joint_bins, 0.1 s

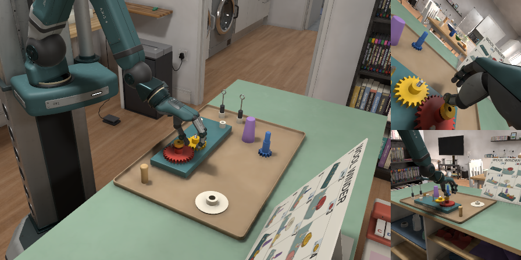R joints -23 23 132 -28 0, 517 214 85, 27 11 -96, 88 36 29, 31, tips 19 27 123, 22 73 125, 4 73 125. Torso joints 569. Camera 1184 -316 640, -66 54 -52, 61 79 4

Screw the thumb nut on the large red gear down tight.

129 129 127 128 129 76 126 128 128 128 128 128 128 128 128 128
